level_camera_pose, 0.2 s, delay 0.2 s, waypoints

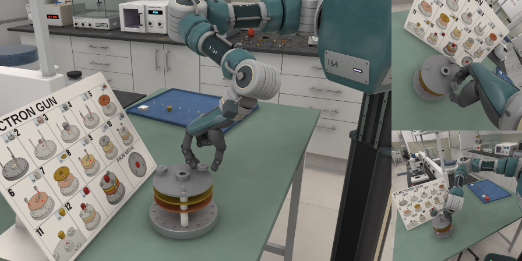R 15 401 716, 1 100 0, -92 1 40, 30, tips 15 24 124, 23 69 125, 6 69 125, -10 41 59, -22 41 53. Base. Camera 523, 0 41 91, 100 1 0
R504600429501600500408501540030t500500500i500500500m500500500r500500500l500500500 B500500500

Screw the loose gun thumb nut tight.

R503600429501600499407501464031i500501500m501501500r500499505l500499504 B500500499
